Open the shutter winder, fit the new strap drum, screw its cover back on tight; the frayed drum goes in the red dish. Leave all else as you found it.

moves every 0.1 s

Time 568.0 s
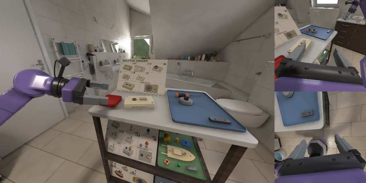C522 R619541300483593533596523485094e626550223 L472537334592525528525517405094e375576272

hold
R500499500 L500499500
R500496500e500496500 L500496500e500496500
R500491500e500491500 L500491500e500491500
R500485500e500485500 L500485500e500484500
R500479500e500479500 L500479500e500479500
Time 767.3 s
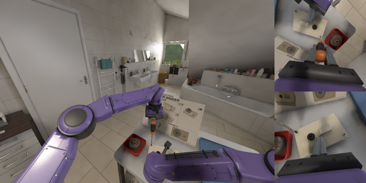C522 R536637335535573559586501448000e594568284 L524601357500600501401500515028e454552310

L501501501
L500496502499502500500
L501493502499495500500
L504491502499483500500
L507489501500466500500
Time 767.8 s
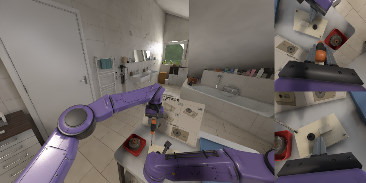C522 R536637334535573558586501448000e594568283 L524599357500600500401500511028e455552310

L510492501500448500500
L513493500500436500500
L515494499500429500500
L517494497500427500500
L518495494500427500500
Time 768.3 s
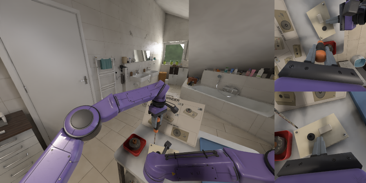C522 R536637335535573559586501448000e594568284 L529596356500600500426500433028e461552308

L518495492500427500500
L518495490500427500500
L519496488500427500500
L519497488500427500500
L520498486500427500500
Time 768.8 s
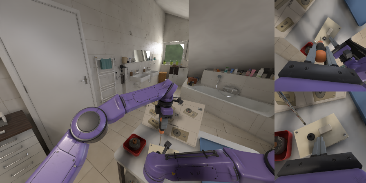C522 R536637335535573559586501448000e594568284 L535594352500600500509500400028e467552306

L519499485500427500500
L519499483500427500500
L518500482500427500500e510496493
L519501481500427500500
L518501481500427500500
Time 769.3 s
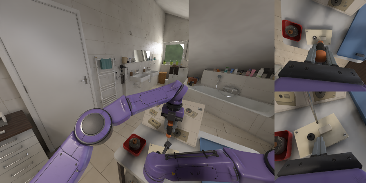C522 R536637335535573559586501448000e594568284 L544593344500600500594500465028e472551304

L518502481500427500500
L517502480500427500500
L516503480500426500500
L515503481499426500500
L513504482499426500500
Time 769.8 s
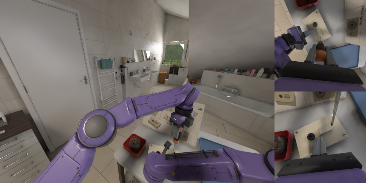C522 R536637335535573559586501448000e594568284 L551593335500600501578500562028e475551302

L512504483499427500500
L510505482500428500500
L509505483500428500500
L507505485500435500500
L506504489500447500500
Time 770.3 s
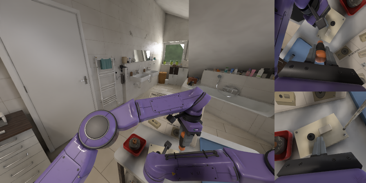C522 R536637335535573559586501448000e594568284 L555595328500600501489499599028e476551301

L503504494499464500500
L502502498499480500500
hold
hold
L500501502
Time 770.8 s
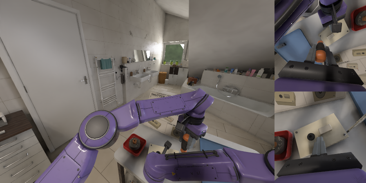C522 R536637335535573559586501448000e594568284 L556595325500600500458500591028e476551301

L500501502500500500500
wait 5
L501502504
hold
hold
hold
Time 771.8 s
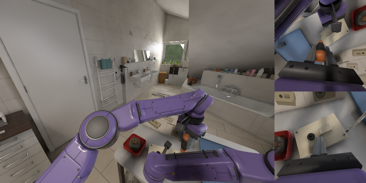C522 R536637335535573559586501448000e594568284 L556596326500600500458500591028e476551301

hold
L500503501500494500500
L499506501500489500500
L499509501500485500500
L499511501500484500500
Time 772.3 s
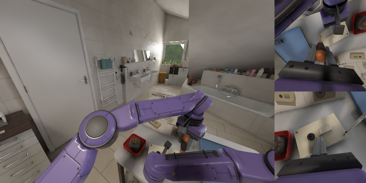C522 R536637335535573559586501448000e594568284 L555597326500600500448500585028e476551302

L500512501
L500511501500497500500
L500508501500522500500
L500505503500547500500
L500505503500568500500
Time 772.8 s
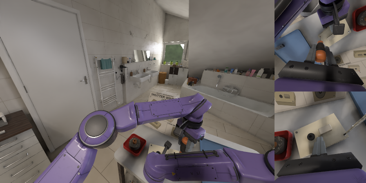C522 R537637335535573559586501448000e594569284 L555600325500600500458500591028e475552303

R502511501 L499505503500576500500
L500505503500579500500
L501505503500579501500
L501505504500580501500
L501505503500579501500
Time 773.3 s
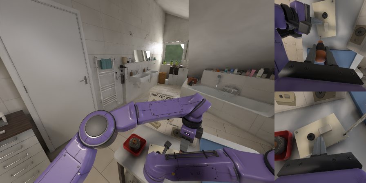C522 R537637335535573559586501448000e594569284 L555600326500600500560500580028e475552303

L500505504500579500500
L500505504500579500500
L500505504500580500500
L500505504500580500500
L500505503501580500500
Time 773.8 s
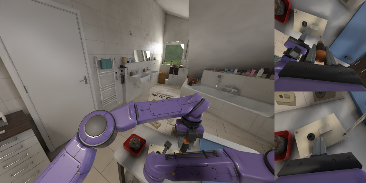C522 R537637335535573559586501448000e594569284 L555600326501600500596499472028e474552303

L500505503501579500500
L502505503501579501500
L502505504500579501500
L502505504500580501500
L501505504500580500500
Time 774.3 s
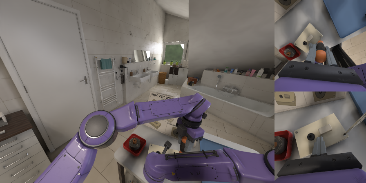C522 R536637335535573559586501448000e594569284 L555600326500600500518500402028e475552303

L501505504500579500500
L501505504500579500500
L501505502501579500500
L501505502501580500500
L501505502501580500500
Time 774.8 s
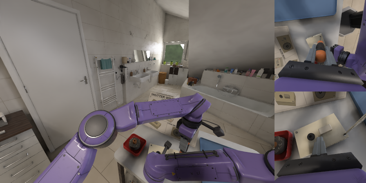C522 R537637335535573559586501448000e594569284 L555600326501600500421501439028e475552303

L502505503500579501500
L502505503500579501500
L502505503500575501500
L501504503500555500500
L501504503500531500500
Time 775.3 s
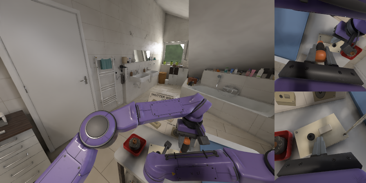C522 R537637335535573559586501448000e594569284 L555600326500600500405500532028e475552303

hold
hold
hold
hold
L501501504500496500500
L501498504500488500500
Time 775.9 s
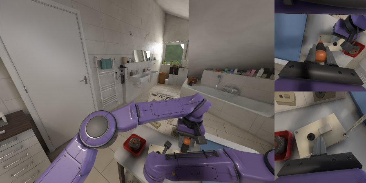C522 R536637335535573559586501448000e594569284 L555600326500600500406500535028e475552303

L500497504500467500500
L500497503501445500500
L500499503501429500500e499496498
L500500503500423500500
L501501503500421500500
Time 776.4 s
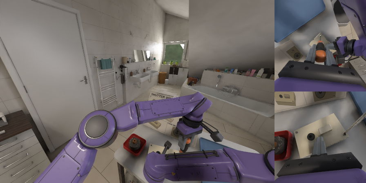C522 R536637335535573559586501448000e594568284 L555599326500600500410500457028e475551302

L501501502500420500500
L501501502500420500500
L499501502500420499500
L499501502500421499500
L500501502500420500500
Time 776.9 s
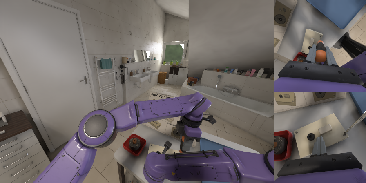C522 R536637335535573559586501448000e594568284 L555599326500600501489501401028e475551302

L500501501500420500500
L500501501500420500500
L500501502500420500500
L500501503499420500500
L500501503499420500500
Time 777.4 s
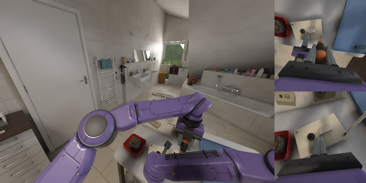C522 R536637335535573559586501448000e594568284 L555599326500600500590500457028e475551303

L501501501500420500500
L500501501500420500500e500497499
L501501501500420500500
L501501501500420500500
L501501501500422500500
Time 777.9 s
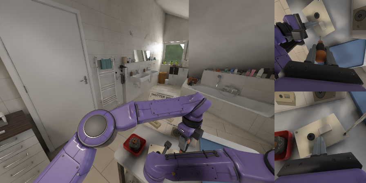C522 R536637335535573559586501448000e594568284 L555599326500600501578500562028e475551302

L501501501500431500500
L501502503499443500500
L501505503499463500500
L501507503499485500500
L500507502500518500500
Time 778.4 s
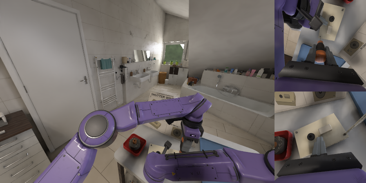C522 R536637335535573559586501448000e594568284 L555600326500600500528500596028e475552303

L500505503500547500500
L500504503500568500500
L500504503500576500500
L500504504500579500500
L500504504500579500500
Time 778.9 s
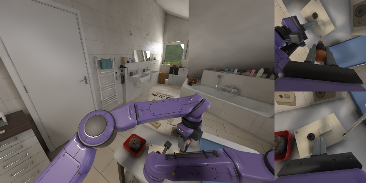C522 R536637335535573559586501448000e594569284 L555600326501600500589500546028e474552303

L501504503500580501500
L501504502501580501500
L500504503501580500500
L500504504500580500500
L500504504500580500500
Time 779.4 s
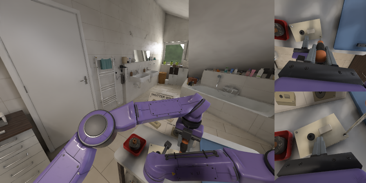C522 R536637335535573559586501448000e594569284 L555600326501600500574499433028e474552303

L502504504500580501500
L502504502501579501500
L502504504500579501500
L501504504500579500500
L500504503500580500500
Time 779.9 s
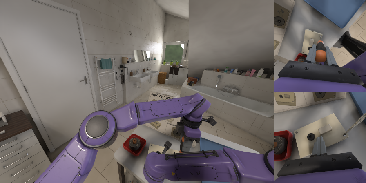C522 R536637335535573559586501448000e594569284 L555600326500600500484500401028e475552303

L501504503500580500500
L501504502501580500500
L501504504500580500500
L501504503500580500500
L501504503500580500500
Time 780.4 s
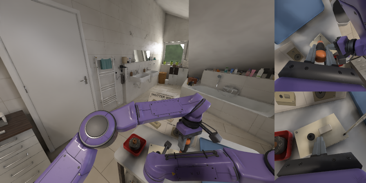C522 R536637335535573559586501448000e594569284 L555600326500600499402500480028e475552303

L501504502501576500500
L501504502501555500500
L501504503500531500500
L500504503500512500500
hold
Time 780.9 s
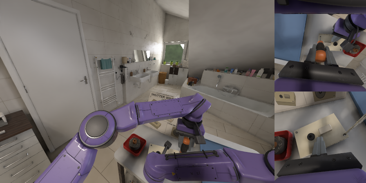C522 R536637335535573559586501448000e594569284 L555600326500600500408500538028e475552303

hold
hold
L502500503500496501500
L502497503500488501500
L502496503500467501500
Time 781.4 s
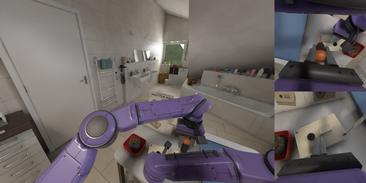C522 R536637335535573559586501448000e594568284 L555600326500600500405500532028e475552302

L500496502501445500500
L500499503500429500500
L500501503500423500500e499497499
L501501503500421500500
L500501503500420500500
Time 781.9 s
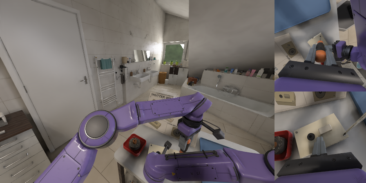C522 R536637335535573559586501448000e594569284 L555599326500600500421500439028e476551302

L500501503500420500500
L499501502500420499500
L500501502500420500500
L500501502500420500500
L500501502500420500500
